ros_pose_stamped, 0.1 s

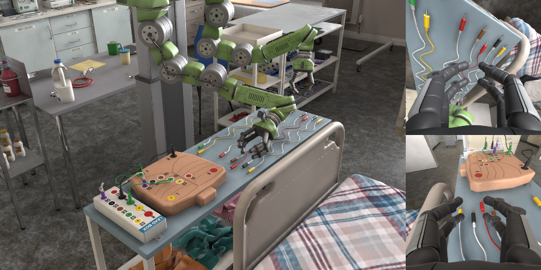R 544 -188 66, -5 -90 -44, -100 6 -2, 37, tips 18 -27 147, 18 27 147, -18 27 147, -18 -27 147. L 481 286 133, 14 -31 -94, 90 43 -1, 17, tips 18 16 147, 18 -16 146, -18 -17 147, -18 17 147. Base. Camera 1332 -1252 855, -61 63 -48, 73 68 -3
right_pose: {position: {x: 0.5441, y: -0.1877, z: 0.0657}, orientation: {x: 0.578, y: -0.622, z: 0.367, w: 0.380}}
right_gripper: {position: 0.0372}
right_thumb: {thumb_x: 0.0184, thumb_y: -0.0266, thumb_z: 0.1465}
right_index: {index_x: 0.0184, index_y: 0.0266, index_z: 0.1469}
right_middle: {middle_x: -0.0184, middle_y: 0.0267, middle_z: 0.1470}
right_ring: {ring_x: -0.0184, ring_y: -0.0266, ring_z: 0.1471}
left_pose: {position: {x: 0.4807, y: 0.2861, z: 0.1327}, orientation: {x: 0.528, y: 0.832, z: -0.094, w: 0.143}}
left_gripper: {position: 0.0166}
left_thumb: {thumb_x: 0.0184, thumb_y: 0.0164, thumb_z: 0.1467}
left_index: {index_x: 0.0184, index_y: -0.0162, index_z: 0.1464}
left_middle: {middle_x: -0.0184, middle_y: -0.0169, middle_z: 0.1469}
left_ring: {ring_x: -0.0184, ring_y: 0.0166, ring_z: 0.1466}
base: {forward: 0.0000, left: 0.0000, turn_left: 0.000}

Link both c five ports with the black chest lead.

right_pose: {position: {x: 0.5489, y: -0.1803, z: 0.0587}, orientation: {x: 0.569, y: -0.590, z: 0.397, w: 0.412}}
right_gripper: {position: 0.0368}
right_thumb: {thumb_x: 0.0184, thumb_y: -0.0267, thumb_z: 0.1465}
right_index: {index_x: 0.0184, index_y: 0.0267, index_z: 0.1468}
right_middle: {middle_x: -0.0184, middle_y: 0.0268, middle_z: 0.1469}
right_ring: {ring_x: -0.0184, ring_y: -0.0267, ring_z: 0.1470}
left_pose: {position: {x: 0.4807, y: 0.2862, z: 0.1326}, orientation: {x: 0.528, y: 0.832, z: -0.094, w: 0.143}}
left_gripper: {position: 0.0163}
left_thumb: {thumb_x: 0.0184, thumb_y: 0.0166, thumb_z: 0.1470}
left_index: {index_x: 0.0184, index_y: -0.0161, index_z: 0.1466}
left_middle: {middle_x: -0.0184, middle_y: -0.0159, middle_z: 0.1466}
left_ring: {ring_x: -0.0184, ring_y: 0.0163, ring_z: 0.1465}
base: {forward: 0.0001, left: 0.0000, turn_left: 0.000}
